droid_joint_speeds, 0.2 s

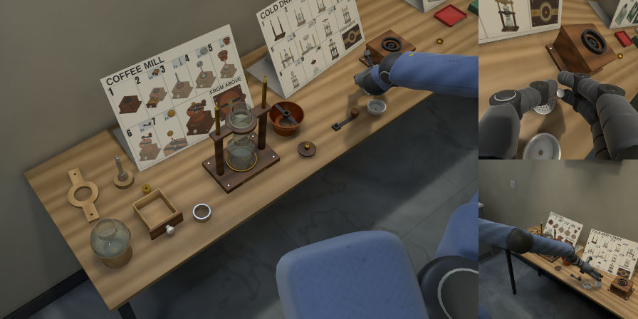R joints 94 76 -129 83 -26 -40 -156, 762 -955 858, 47 -63 -62, -54 -76 37, 1, tips 0 -12 176, 15 8 176, -15 14 179. Torso joints 751. Base. Camera 51 143 2059, 47 -36 -81, -61 -79 0

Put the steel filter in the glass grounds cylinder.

[-0.15, 0.12, 0.39, 0.14, -0.16, -0.12, -0.10, 1.00, 0.000, 0.000, 0.000, 0.000, 0.000, 0.000, 0.000, 0.000, 0.000, 0.012, 0.000, 0.000, 0.00]
